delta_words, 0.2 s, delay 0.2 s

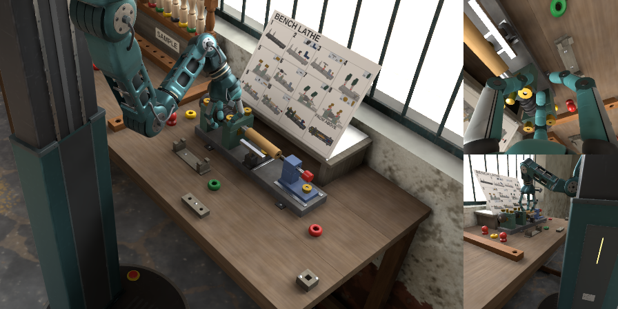R 40 949 1306, 1 100 0, -95 1 32, 35, tips 0 -23 152, 23 13 152, -24 14 153. Base. Camera 1093, 5 64 77, 100 -7 0

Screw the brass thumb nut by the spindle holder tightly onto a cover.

R right 22 down 2 away 22 ccw 10 open 1t500497500i499500500m501500500 B500500500
